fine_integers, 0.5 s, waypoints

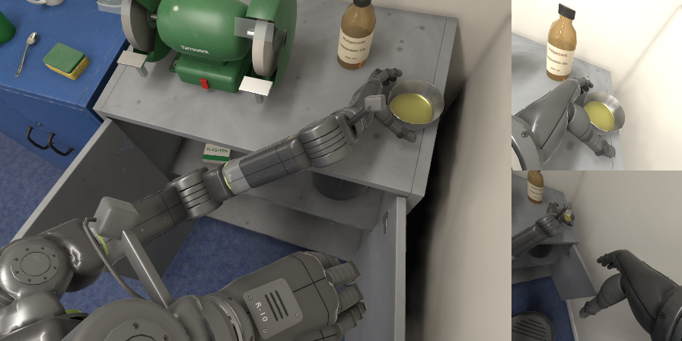R 369 39 681, 0 0 -100, 100 0 0, 96, tips 15 -12 123, 21 106 124, 4 106 125, -13 107 122, -28 104 102. L 737 269 457, 80 -32 -51, -38 -92 -1, 96, tips 15 25 116, 21 -119 116, 4 -119 118, -13 -120 114, -28 -116 93. Camera 371 6 1081, 7 41 -91, 90 -43 -13
36861,3898,68091,-22222,-22205,30,9600,1492,-1201,12307,2112,10562,12425,393,10631,12533,-1256,10666,12164,-2816,10434,10224,73659,26888,45656,25324,-5176,14432,9600,1491,2486,11571,2091,-11852,11621,392,-11904,11786,-1254,-11955,11394,-2820,-11621,9312

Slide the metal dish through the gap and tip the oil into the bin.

36806,3938,68113,-22214,-22212,9,9600,1492,-1200,12307,2112,10562,12425,393,10631,12533,-1256,10666,12164,-2816,10434,10224,76631,26615,44489,25663,-4530,14586,9600,1492,2430,11561,2086,-11839,11592,393,-11907,11806,-1262,-11983,11432,-2832,-11645,9290
